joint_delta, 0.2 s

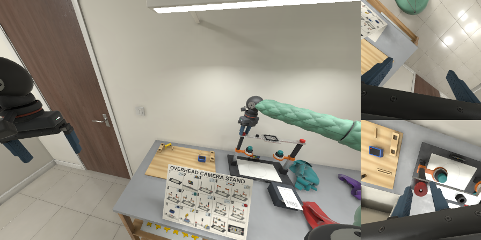R joints 51 84 -51 108 87 -90 -158, 642 -616 326, 2 3 -100, 1 -100 -3, 36. L joints 107 64 -82 136 -68 100 -106, 499 252 538, 0 0 -100, 0 100 0, 110. Torso joints 863. Base. Camera 148 -29 797, 83 -25 -50, -29 -96 0

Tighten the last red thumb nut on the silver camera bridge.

R500499500498501499498464 B500500500
